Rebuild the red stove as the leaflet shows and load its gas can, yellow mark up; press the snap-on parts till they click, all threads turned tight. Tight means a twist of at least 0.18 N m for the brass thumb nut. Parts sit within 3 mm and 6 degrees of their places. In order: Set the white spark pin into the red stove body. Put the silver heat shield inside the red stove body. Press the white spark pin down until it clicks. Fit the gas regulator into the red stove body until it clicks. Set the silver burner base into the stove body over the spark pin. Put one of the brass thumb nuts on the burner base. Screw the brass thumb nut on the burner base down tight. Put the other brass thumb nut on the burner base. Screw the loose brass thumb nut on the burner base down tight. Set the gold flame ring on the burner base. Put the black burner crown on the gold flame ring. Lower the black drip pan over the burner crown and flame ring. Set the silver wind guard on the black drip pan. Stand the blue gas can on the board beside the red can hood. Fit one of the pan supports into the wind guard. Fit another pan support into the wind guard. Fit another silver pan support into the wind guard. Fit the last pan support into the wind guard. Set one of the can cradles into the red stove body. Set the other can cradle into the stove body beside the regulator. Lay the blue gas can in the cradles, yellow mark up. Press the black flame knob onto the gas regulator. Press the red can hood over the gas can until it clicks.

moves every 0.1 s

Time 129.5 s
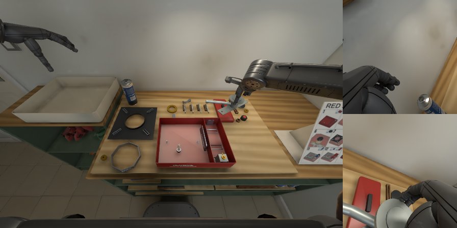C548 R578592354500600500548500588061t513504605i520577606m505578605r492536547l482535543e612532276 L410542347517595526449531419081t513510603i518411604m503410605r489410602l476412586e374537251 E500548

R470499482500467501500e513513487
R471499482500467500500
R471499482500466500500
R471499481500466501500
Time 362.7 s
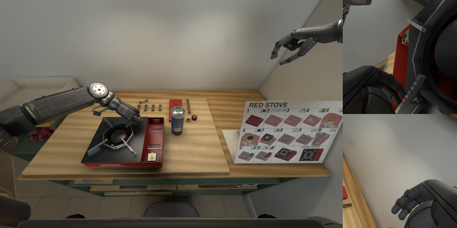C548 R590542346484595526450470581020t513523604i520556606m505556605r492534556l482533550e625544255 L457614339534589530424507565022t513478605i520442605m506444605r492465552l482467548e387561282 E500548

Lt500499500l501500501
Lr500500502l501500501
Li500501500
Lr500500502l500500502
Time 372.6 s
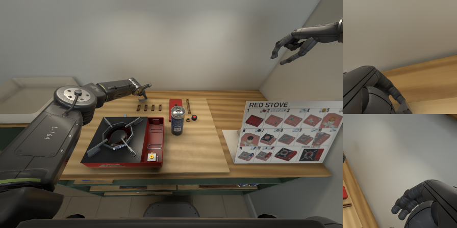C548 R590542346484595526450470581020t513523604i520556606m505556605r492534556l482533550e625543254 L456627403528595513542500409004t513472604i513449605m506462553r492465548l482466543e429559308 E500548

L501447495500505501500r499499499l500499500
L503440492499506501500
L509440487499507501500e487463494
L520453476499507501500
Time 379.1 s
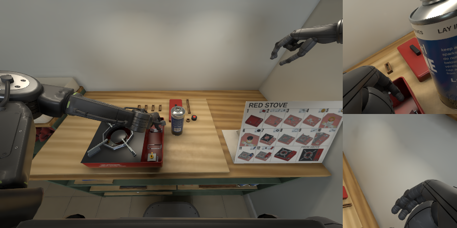C548 R590542346484595526450470581020t513523604i520556606m505556605r492534556l482533550e625544254 L484622338525597502501502400014t512480604i513442605m506464562r492466555l482467550e408544300 E500548

L499461499e497473492
L499452499e497467489
L499445499e496463486
L500446499e496466485
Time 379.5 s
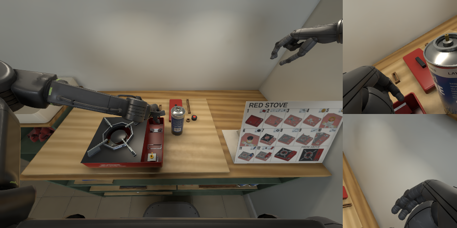C548 R590542346484595526450470581020t513523604i520556606m505556605r492534556l482533550e625544254 L484606338525597502501502400014t512480604i513442605m506464562r492466555l482467550e406533296 E500548

L500453498
L499467499
L499482499
hold
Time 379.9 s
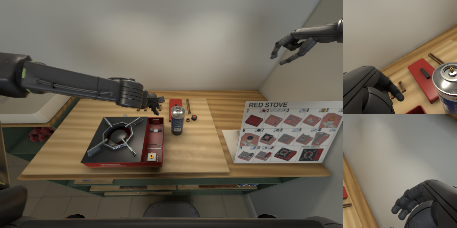C548 R590542346484595526450470581020t513523604i520556606m505556605r492534556l482533550e625544255 L484593338525597502501502400014t512480604i513442605m506464562r492466555l482467550e405526292 E500548

hold
hold
hold
B499504500
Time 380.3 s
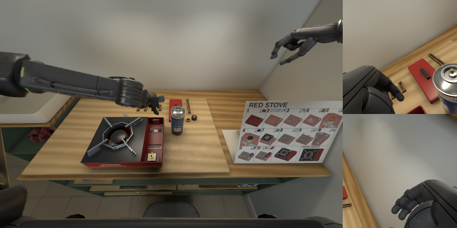C548 R590542346484595526450470581020t513523604i520556606m505556605r492534556l482533550e625544255 L485593338524597502501502400014t512480604i513442605m506464562r492466555l482467550e405526292 E500548

L499499499 B495514501
B491529501
B487542502
B484551502
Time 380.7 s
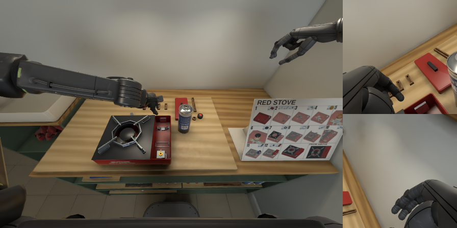C548 R588542346483595526449469581020t513523604i520556606m505556605r492534556l482533550e626543255 L483593337524597502501502400014t512480604i513442605m506464562r492466555l482467550e405526292 E500548

B482555502
B483553502
B486545502
B490532502
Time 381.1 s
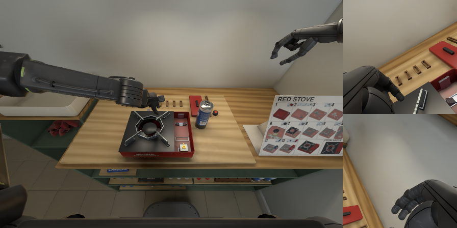C548 R590541347484595526450470581020t513523604i520556606m505556605r492534556l482533550e629544256 L485593338525597502501502400014t512480604i513442605m506464562r492466555l482467550e409526293 E500548

B494518501
hold
hold
hold
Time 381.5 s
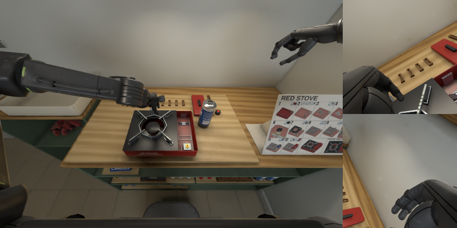C548 R590542347484595526450470581020t513523604i520556606m505556605r492534556l482533550e625544255 L485593338524597502501502400014t512480604i513442605m506464562r492466555l482467550e405526292 E500548

hold
hold
hold
hold
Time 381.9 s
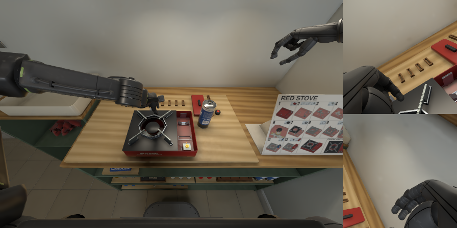C548 R590541346484595526450470581020t513523604i520556606m505556605r492534556l482533550e625544255 L485593338525597502501502400014t512480604i513442605m506464562r492466555l482467550e406526292 E500548

hold
hold
hold
hold
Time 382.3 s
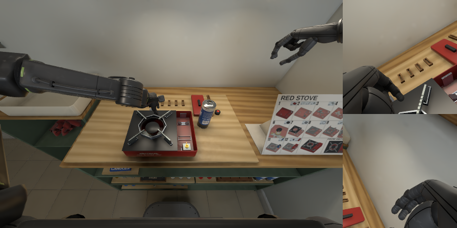C548 R590542346484595526450470581020t513523604i520556606m505556605r492534556l482533550e625544255 L485593338524597502501502400014t512480604i513442605m506464562r492466555l482467550e405526292 E500548

hold
L497500511500507500500
L495500524500514500500
L491500541499523501500
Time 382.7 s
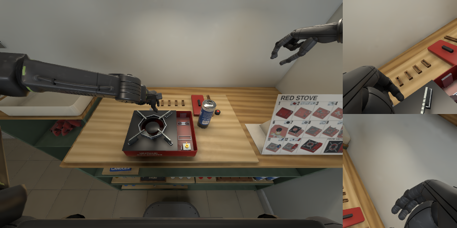C548 R590542346484595526450469581020t513523604i520556606m505556605r492534556l482533550e625544255 L484593343524597499491501400014t512480604i513442605m506464562r492466555l482467550e404526292 E500548

L489500552500529501500
L487499560501533501500
L485498562502534500500
L481499560502535500500
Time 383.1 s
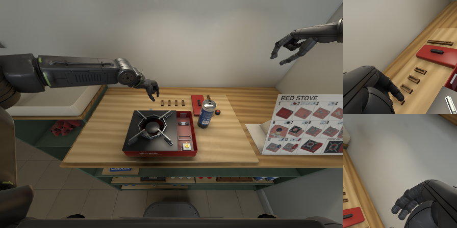C548 R590542346484595526450470581020t513523604i520556606m505556605r492534556l482533550e625544255 L480593362520597490455500411014t512480604i513442605m506464562r492466555l482467550e406532295 E500548

L477505552501536499500
L478520533501537499500
L482536513501537499500
L486549496502536499500e517544511
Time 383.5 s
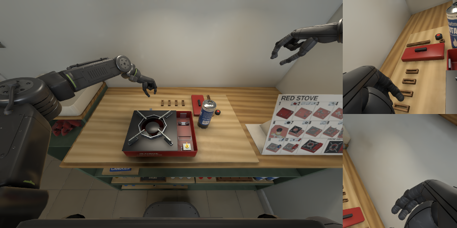C548 R590542346484595526450470581020t513523604i520556606m505556605r492534556l482533550e625544254 L473601373514597482422500438014t512480604i513442605m506464562r492466555l482467550e412550302 E500548

L489555486502535500500e517539508
L491555483502533500500
L493551484501530501500
L494543489501521501500
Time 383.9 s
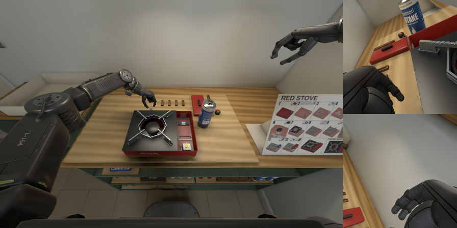C548 R590541346484595526450470581020t513523604i520556606m505556605r492534556l482533550e625543254 L470619368507598480404501471014t512480604i513442605m506464562r492466555l482467550e417562304 E500548

L496533493500512501500
L498520496
hold
hold
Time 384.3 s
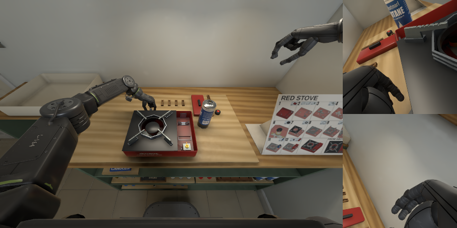C548 R590542346484595526450470581020t513523604i520556606m505556605r492534556l482533550e625543254 L469626367505598479402500478014t512480604i513442605m506464562r492466555l482467550e421568305 E500548

hold
hold
L499508498501501500500
L499516498
L499522497
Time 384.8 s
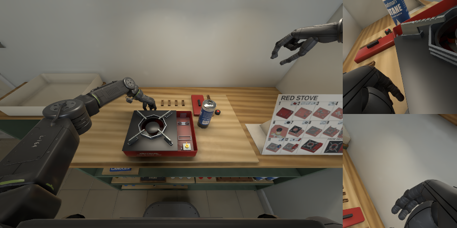C548 R590542346484595526450470581020t513523604i520556606m505556605r492534556l482533550e625543254 L469630367504598480402500479014t512480604i513442605m506464562r492466555l482467550e422569305 E500548

L499522498
L500515498
hold
hold
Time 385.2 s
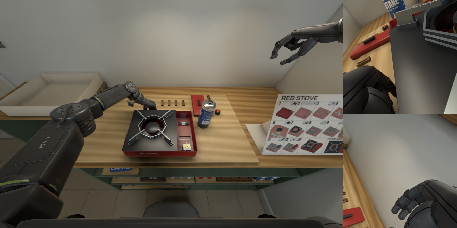C548 R590542346484595526450470581020t513523604i520556606m505556605r492534556l482533550e625543254 L469635367504598480402500479014t512480604i513442605m506464562r492466555l482467550e424573305 E500548

L499500498
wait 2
Lt501496500i500504500
hold
Li500504500
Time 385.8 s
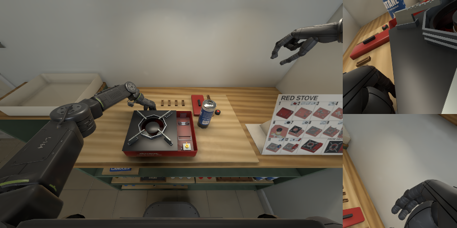C548 R590542346484595526450470581020t513523604i520556606m505556605r492534556l482533550e625543254 L469635367504598480402500479010t513476604i513445605m506464562r492466555l482467550e424573305 E500548

Lt500497500i500504500
Li500504500
Lt499497500i500504500
Li501505500
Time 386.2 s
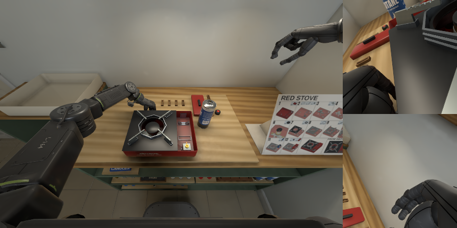C548 R590542346484595526450470581020t513523604i520556606m505556605r492534556l482533550e625543254 L469635367504598480402500479006t513475604i513448606m506464562r492466555l482467550e424573305 E500548

Lt500499500i500503499
Lt501495499i501506498m500500499r500500499l500500499
Lt502490497i502510496m500500497r500500497l501500498
Lt502488496i502510496
